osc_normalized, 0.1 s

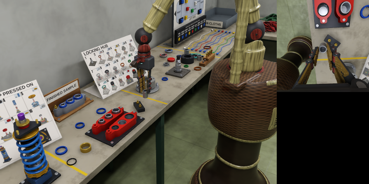R 329 431 141, 0 0 -100, 97 25 0, 26. Base. Camera -621 1229 799, 69 -54 -48, -64 -77 -5

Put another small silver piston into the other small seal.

[-0.036, 0.142, -0.001, 0.000, 0.000, 0.000, 0.74, 0.000, 0.000, 0.000]
